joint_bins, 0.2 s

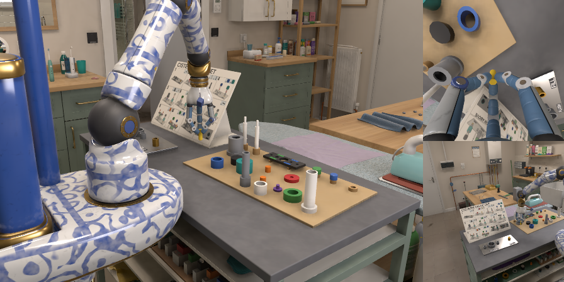R joints -16 33 24 98 -16 53 -72, 461 267 104, 1 0 -100, -48 88 0, 8, tips 0 -13 146, 10 5 146, -11 6 146. Torso joints 585. Base. Camera -257 -836 503, 54 78 -32, 82 -57 0

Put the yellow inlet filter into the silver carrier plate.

107 135 132 116 124 133 141 0 128 128 128 128 128 128 128 128 128 128 128 128 128
